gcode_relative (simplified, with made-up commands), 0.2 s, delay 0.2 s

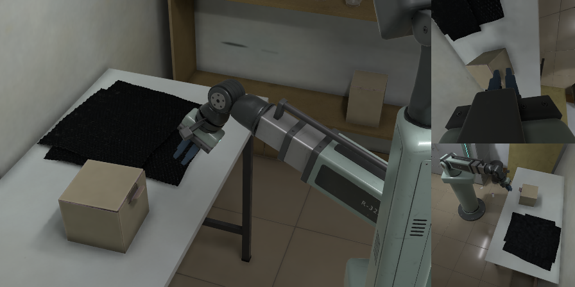R 363 609 958, 7 50 -86, -35 -80 -49, 14. Camera -826 400 1922, 79 9 -61, 9 -100 -2

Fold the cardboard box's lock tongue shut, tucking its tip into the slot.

G91 G1 X-21.9 Y25.4 Z-9.1 A-1.3 B-2.2 C2.3 S14.1
